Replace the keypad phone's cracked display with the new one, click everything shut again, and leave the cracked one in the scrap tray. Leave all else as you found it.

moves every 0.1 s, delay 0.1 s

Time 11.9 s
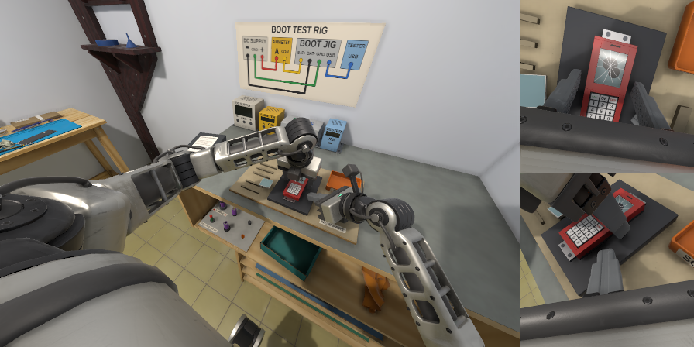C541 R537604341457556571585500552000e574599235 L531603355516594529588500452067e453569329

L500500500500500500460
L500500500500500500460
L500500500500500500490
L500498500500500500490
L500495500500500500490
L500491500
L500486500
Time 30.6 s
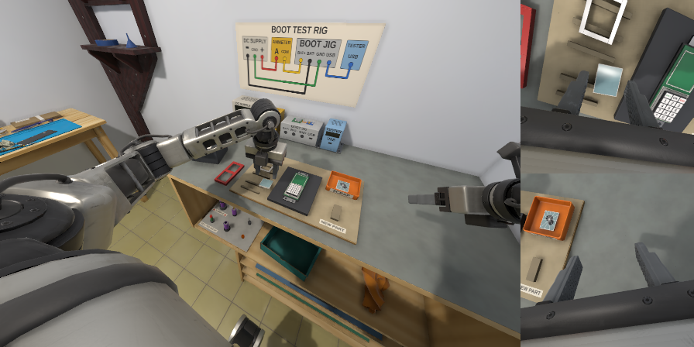C541 R600585320504576565600500494070e597587227 L505601361504599515593502464042e437564330

L500515499
L500510499
L500506499
hold
hold
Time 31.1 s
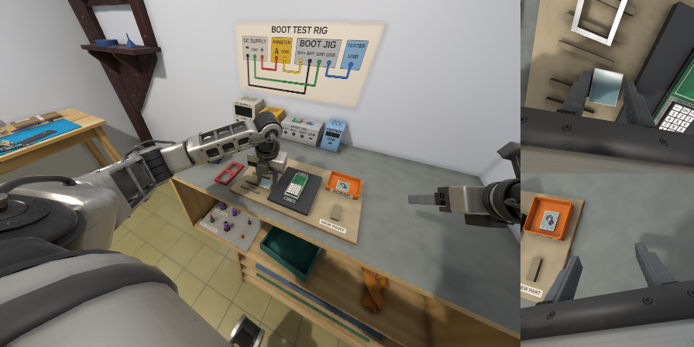C541 R600585320504576565600500494070e597587227 L506608360503599515594503465042e437566329

hold
L500500500500500500492
hold
hold
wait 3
L500496500
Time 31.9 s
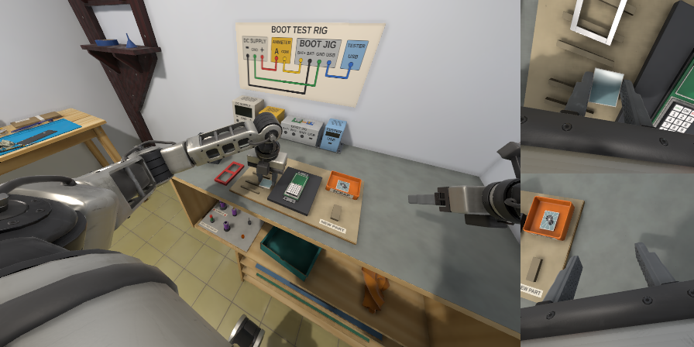C541 R600585320504576565600500494070e597587227 L506608360503599515594503465037e437566329

L500490500
L504481500
L510474500501501499500
L522477500503503498500
L535487500505505497500
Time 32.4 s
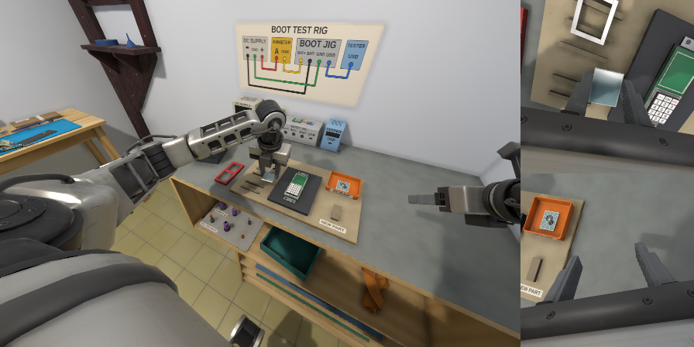C541 R600585320504576565600500494070e597587227 L509599360504599516593502464037e439564330

L543495500507507496500
L545498500508507495500
L539500500507506495500
L529502500504504497500
L518505501503503498500
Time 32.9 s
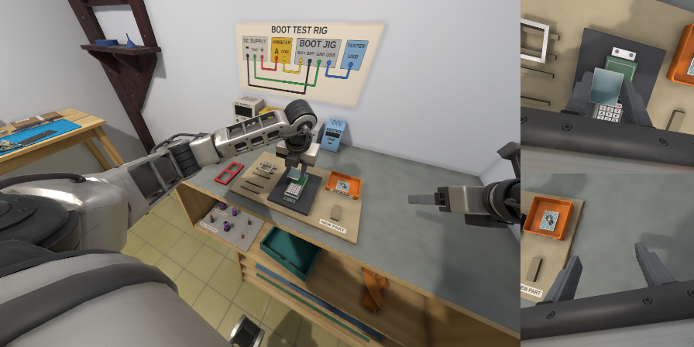C541 R600585320504576565600500494070e597587227 L530597360514595527589500454037e454564332

L509509501
L502511500
L500508500
L500504500
hold
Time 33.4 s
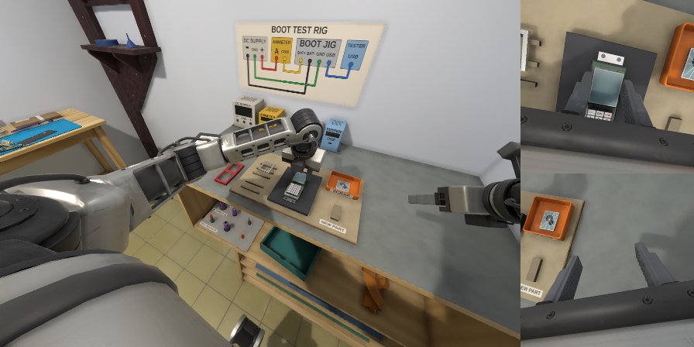C541 R600585320504576565600500494070e597587227 L534601360515595528588500452037e457565331

hold
hold
L500503500
L500505499500499500500
L500505499
L500503500
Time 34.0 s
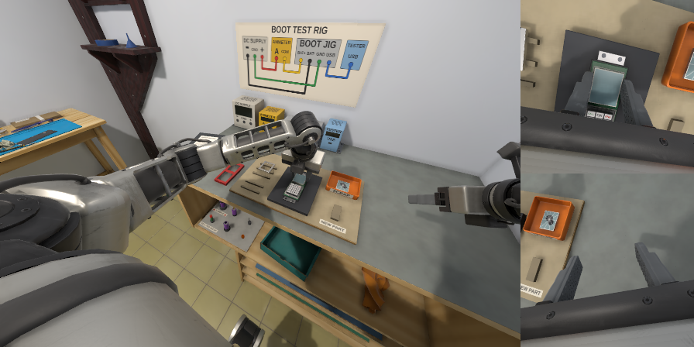C541 R600585320504576565600500494070e597587227 L534603360515595528588500453037e457566331

hold
hold
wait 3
L500500500500500500511
hold
hold
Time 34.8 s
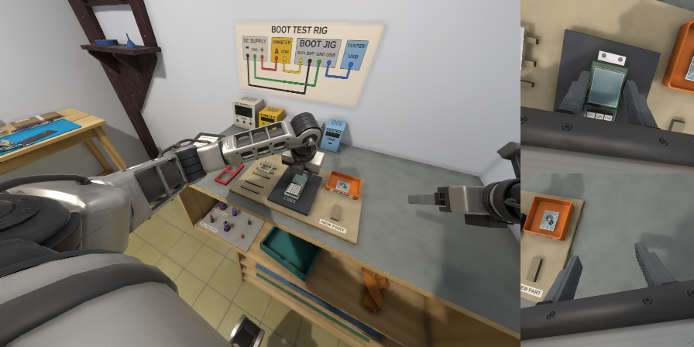C541 R600585320504576565600500494070e597587227 L534603360515595529588500453048e457566331

hold
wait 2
L500494500
L499489501500500500512
L493485505
L486486510500500499500
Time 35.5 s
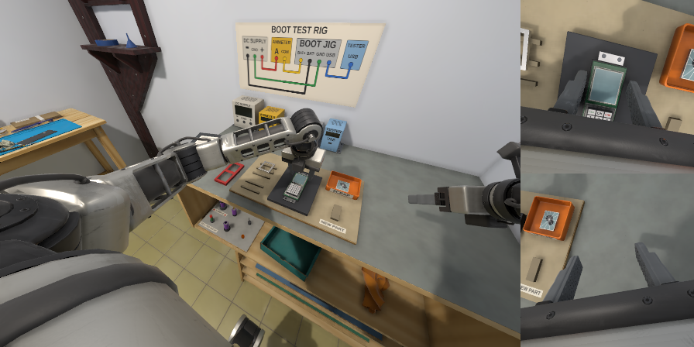C541 R600585320504576565600500494070e597587227 L534600361515595528588500453060e457565331

L476492519
L468498525501501499500
L463500528
L463501528502500500500
L467503526
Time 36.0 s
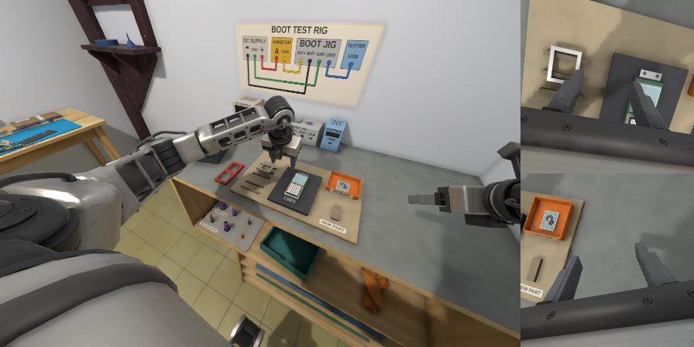C541 R600585320504576565600500494070e597587227 L516597374517594530588500452060e441562332

L473504521501500499500
L482504514
L489503508
L495501504
hold
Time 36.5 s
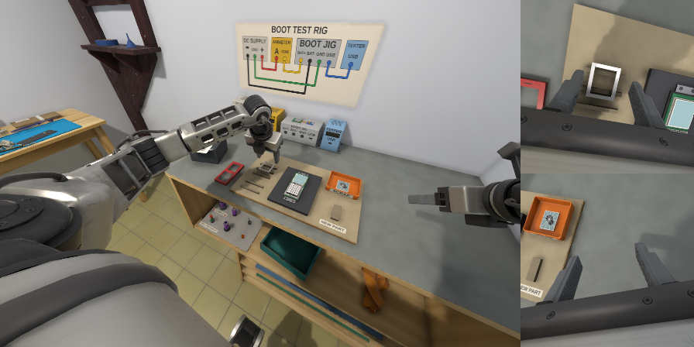C541 R600585320504576565600500494070e597587227 L507599381518593531588499452060e435561330

hold
hold
L501507500
L501514500
L500518500500500501500
L500516500
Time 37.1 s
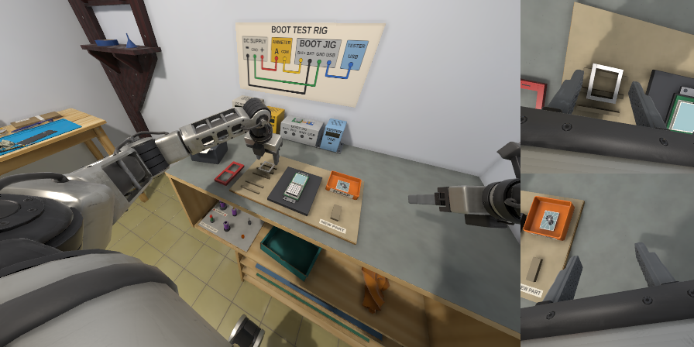C541 R600585320504576565600500494070e597587227 L507602381517593531588499452060e435562330

L500511500
L500506500
hold
hold
hold
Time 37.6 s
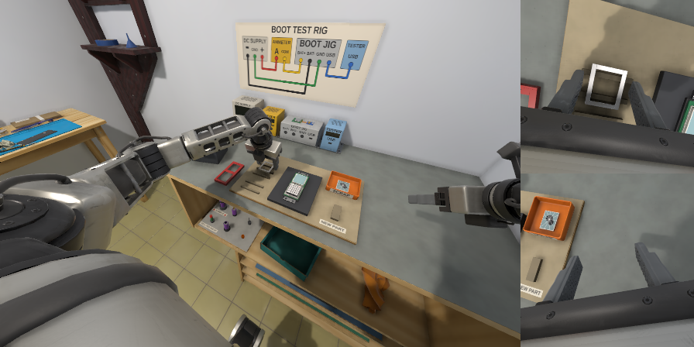C541 R600585320504576565600500494070e597587227 L507607381517594531588500452060e435564329

L500500500501500500460
L500500500501500500460
L499500500500500500460
L500500500500500500490
L500497500500500500490
L500491500500500500490
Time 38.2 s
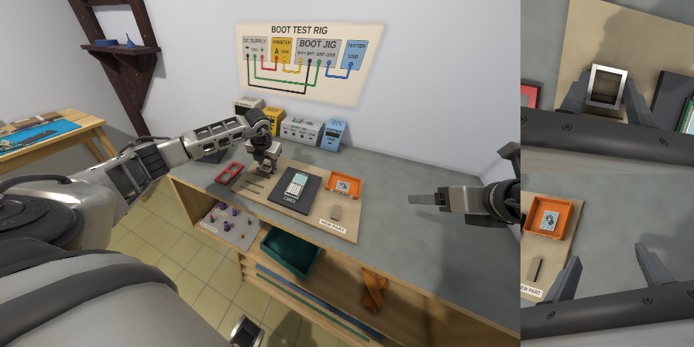C541 R600585320504576565600500494070e597587227 L507607381517593532588500452044e435564329

L503483498
L508477493
L517479486
L528488478
L536496472
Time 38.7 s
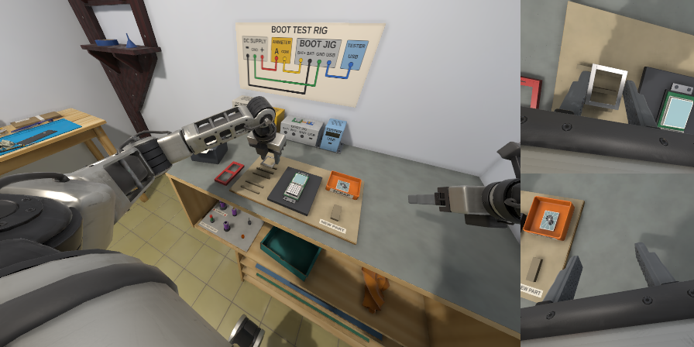C541 R600585320504576565600500494070e597587227 L511598378517593532588500452044e437561331

L539500470
L536503472
L531506476
L523507482
L514507489
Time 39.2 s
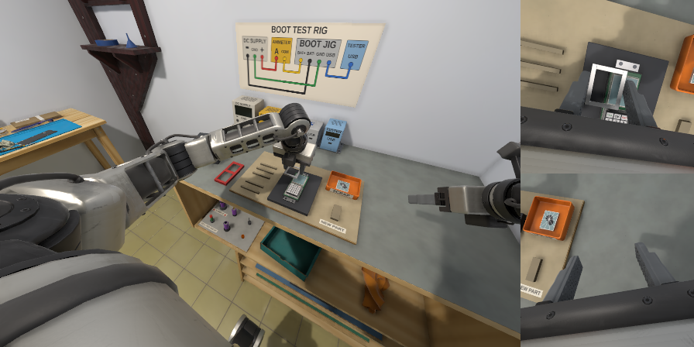C541 R600585320504576565600500494070e597587227 L530599363517593532588501453044e452564332

L507505494
hold
hold
L500500500
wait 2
L500502500
L500504500500500499500
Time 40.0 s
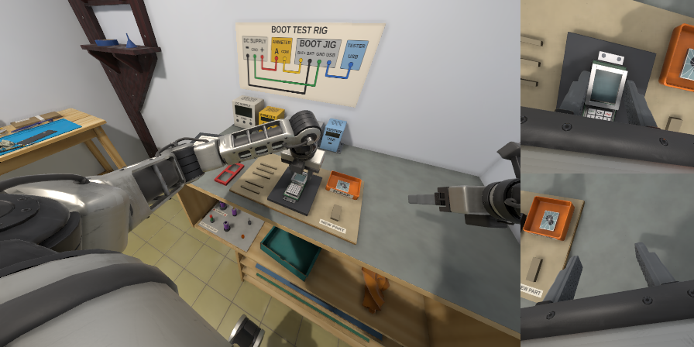C541 R600585320504576565600500494070e597587227 L534601360517593532588500452044e455566331

L500505500
L500505500
L500504500
L500503500
hold
